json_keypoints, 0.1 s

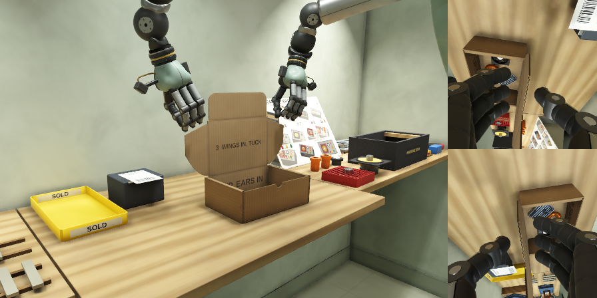R 662 -166 236, -2 34 -94, -100 4 4, 27, tips 0 -24 145, 23 21 146, 0 21 146, -23 22 147. L 655 183 235, -1 -34 -94, 100 6 -4, 28, tips 0 24 145, 23 -22 147, 0 -22 147, -23 -22 147. Base. Camera -64 597 321, 79 -58 -19, -59 -81 0
{"right": {"points": [664.5, -207.3, 348.7, 686.0, -167.3, 235.2, 638.6, -165.2, 236.8], "thumb": [0.0, -23.7, 144.8], "index": [23.0, 21.4, 146.3], "middle": [0.0, 21.4, 146.5], "ring": [-23.0, 22.0, 146.7]}, "left": {"points": [656.3, 224.8, 348.0, 679.0, 185.0, 234.5, 631.0, 181.9, 236.2], "thumb": [0.0, 23.6, 144.5], "index": [23.0, -22.0, 146.6], "middle": [0.0, -22.3, 146.5], "ring": [-23.0, -22.2, 146.5]}, "base": [0.0, 0.0, 0.000]}

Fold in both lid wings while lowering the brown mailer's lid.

{"right": {"points": [665.1, -207.1, 345.0, 687.6, -167.2, 231.5, 639.5, -164.8, 233.0], "thumb": [0.0, -24.1, 144.9], "index": [23.0, 21.8, 146.4], "middle": [0.0, 21.7, 146.5], "ring": [-23.0, 22.3, 146.8]}, "left": {"points": [657.2, 224.8, 343.9, 680.8, 185.3, 230.6, 633.0, 182.0, 231.9], "thumb": [0.0, 23.6, 144.2], "index": [23.0, -22.4, 146.2], "middle": [0.0, -21.9, 145.9], "ring": [-23.0, -21.7, 145.9]}, "base": [0.1, 0.0, 0.000]}
